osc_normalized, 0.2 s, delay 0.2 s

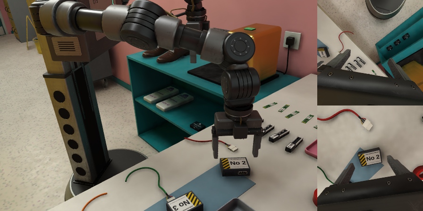R 677 -404 65, 0 0 -100, 97 25 0, 96. L 519 -95 244, 0 0 -100, 0 100 0, 110. Camera 682 -1015 542, -29 83 -47, 95 29 -8

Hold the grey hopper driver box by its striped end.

[0.000, -0.001, -0.099, 0.000, 0.000, 0.000, -0.58, 0.000, 0.000, 0.000, 0.000, 0.000, 0.000, -1.00]
